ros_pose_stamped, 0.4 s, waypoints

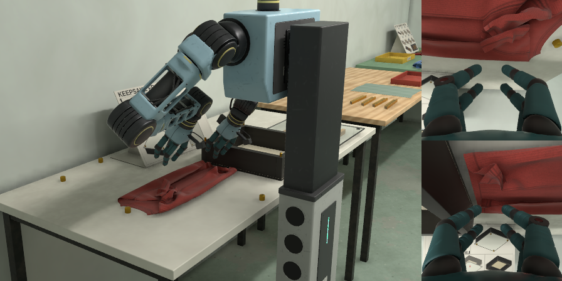R 313 -130 885, 54 0 -84, -1 100 0, 30, tips 18 -23 131, 19 23 131, -19 23 132, -19 -23 131. L 336 113 925, 52 6 -85, -10 100 1, 30, tips 18 23 131, 19 -23 131, -19 -23 131, -19 23 131. Base. Camera -655 1277 1446, 55 -78 -30, -82 -58 0
right_pose: {position: {x: 0.3126, y: -0.1297, z: 0.8847}, orientation: {x: -0.004, y: 0.960, z: 0.001, w: 0.280}}
right_gripper: {position: 0.0302}
right_thumb: {thumb_x: 0.0185, thumb_y: -0.0231, thumb_z: 0.1311}
right_index: {index_x: 0.0186, index_y: 0.0233, index_z: 0.1311}
right_middle: {middle_x: -0.0186, middle_y: 0.0230, middle_z: 0.1315}
right_ring: {ring_x: -0.0186, ring_y: -0.0234, ring_z: 0.1311}
left_pose: {position: {x: 0.3357, y: 0.1132, z: 0.9253}, orientation: {x: -0.046, y: 0.961, z: 0.016, w: 0.272}}
left_gripper: {position: 0.0302}
left_thumb: {thumb_x: 0.0182, thumb_y: 0.0230, thumb_z: 0.1309}
left_index: {index_x: 0.0186, index_y: -0.0234, index_z: 0.1309}
left_middle: {middle_x: -0.0186, middle_y: -0.0231, middle_z: 0.1308}
left_ring: {ring_x: -0.0186, ring_y: 0.0230, ring_z: 0.1314}
base: {forward: 0.0000, left: 0.0000, turn_left: 0.000}

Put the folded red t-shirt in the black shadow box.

right_pose: {position: {x: 0.2910, y: -0.1278, z: 0.8883}, orientation: {x: -0.005, y: 0.986, z: -0.002, w: 0.167}}
right_gripper: {position: 0.0299}
right_thumb: {thumb_x: 0.0183, thumb_y: -0.0236, thumb_z: 0.1308}
right_index: {index_x: 0.0186, index_y: 0.0235, index_z: 0.1312}
right_middle: {middle_x: -0.0186, middle_y: 0.0233, middle_z: 0.1316}
right_ring: {ring_x: -0.0186, ring_y: -0.0231, ring_z: 0.1316}
left_pose: {position: {x: 0.3841, y: 0.0483, z: 0.9268}, orientation: {x: -0.005, y: 0.995, z: 0.001, w: 0.101}}
left_gripper: {position: 0.0299}
left_thumb: {thumb_x: 0.0182, thumb_y: 0.0229, thumb_z: 0.1309}
left_index: {index_x: 0.0186, index_y: -0.0238, index_z: 0.1310}
left_middle: {middle_x: -0.0186, middle_y: -0.0231, middle_z: 0.1312}
left_ring: {ring_x: -0.0186, ring_y: 0.0234, ring_z: 0.1315}
base: {forward: 0.0001, left: 0.0000, turn_left: 0.000}
